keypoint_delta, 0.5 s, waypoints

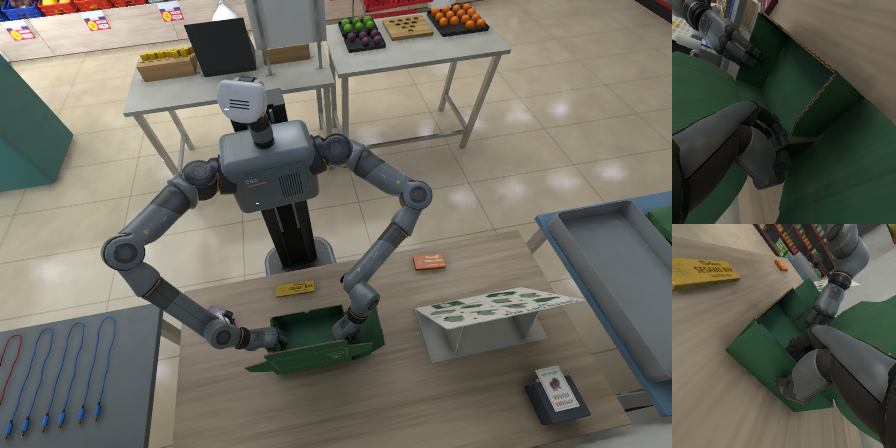R -252 1146 266, 16 97 -16, 97 -12 23, 14, tips 17 35 122, 25 67 124, 6 65 124, -13 41 61. L 2 1148 273, 25 90 -36, 95 -15 29, 0, tips 17 -35 108, 24 -50 108, 6 -45 63, -14 -43 56. Base. Camera 1975, -3 83 55, 100 4 0

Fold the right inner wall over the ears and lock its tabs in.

R473506493558492512529488507t502514495i499488496m500486494r500501498 L501501499503500501503500501t506479487i499517487m500500500r500500500 B500500500
